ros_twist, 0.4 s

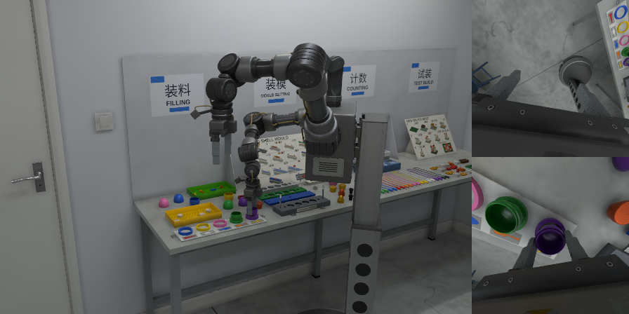R 402 -65 847, 0 0 -100, -11 -99 0, 53. L 358 522 1286, 0 0 -100, 0 -100 0, 110. Base. Camera -42 1758 1660, 26 -92 -28, -96 -27 0

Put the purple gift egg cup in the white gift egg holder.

right_twist: {linear: {x: 0.001, y: 0.000, z: -0.016}, angular: {x: 0.00, y: 0.00, z: 0.00}}
right_gripper: {position: 0.050}
left_twist: {linear: {x: 0.000, y: 0.000, z: 0.000}, angular: {x: 0.00, y: 0.00, z: 0.00}}
left_gripper: {position: 0.110}
cmd_vel: {linear: {x: 0.000, y: 0.000}, angular: {z: 0.000}}
